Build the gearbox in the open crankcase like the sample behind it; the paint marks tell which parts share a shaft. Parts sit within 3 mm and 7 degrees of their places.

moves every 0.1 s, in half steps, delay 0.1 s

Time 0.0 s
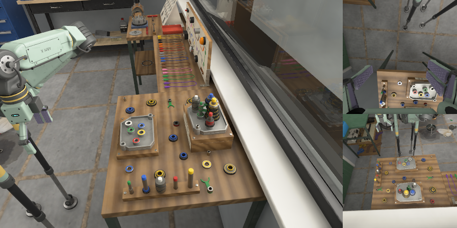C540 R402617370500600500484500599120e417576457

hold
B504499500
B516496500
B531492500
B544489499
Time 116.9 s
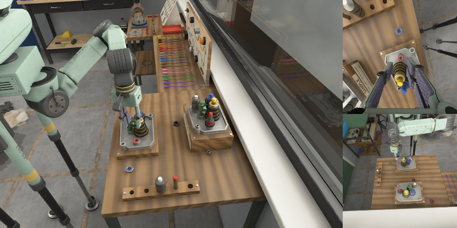C540 R465638399500600501403500525040e442586483

R484568426e571538450
R485572435e566544450
R487570447e549534457
R490560464
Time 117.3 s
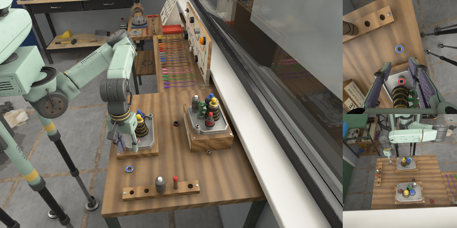C540 R461653383500600500403500525042e455593472

R496546480
R500532491
R501516498
R500506500500500500500
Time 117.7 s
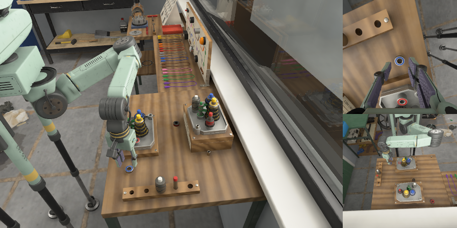C540 R460662379500600500403500525042e458596470

hold
hold
R500512500
R500526500
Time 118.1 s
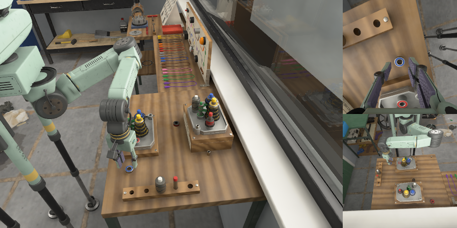C540 R461663379500600500403500524042e458596470

R500530500
R500524500
R498514499
R500508500500500500480
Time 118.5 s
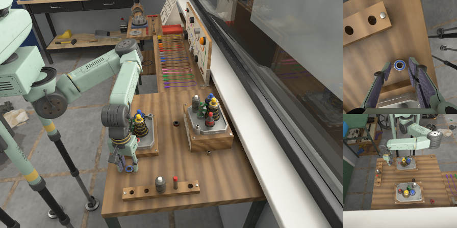C540 R460668379500600500403500525042e459598469

R502504501
R500504500
R500502500
hold
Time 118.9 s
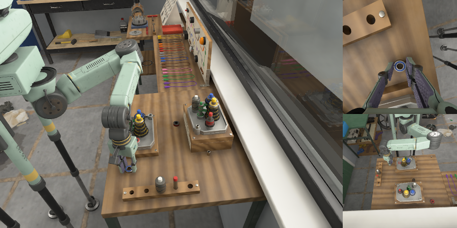C540 R460669379500600500403500525029e459599469

hold
hold
R500500500500500500490
hold
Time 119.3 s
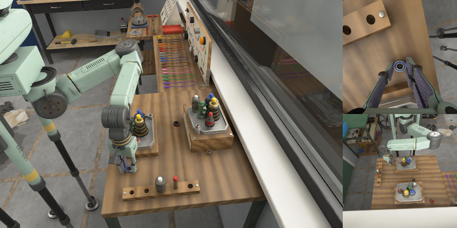C540 R461669379500600500403500525029e459599469

hold
R500476500
R501448503
R503422512
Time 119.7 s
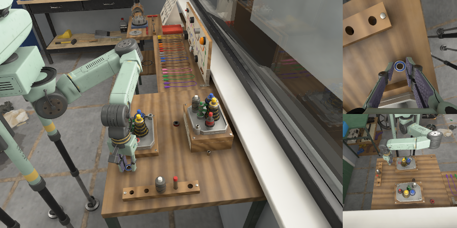C540 R461663380500600500403500525028e458596470

R503412526
R507408545
R508414562
R509422578
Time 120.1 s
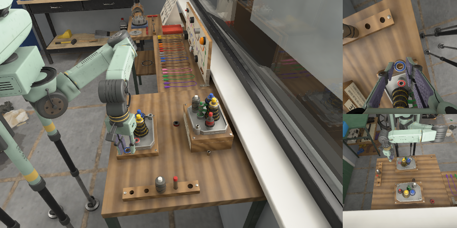C540 R462644389500600499403500525028e449590478

R513430588
R515440594
R513448597
R514458600e419490550
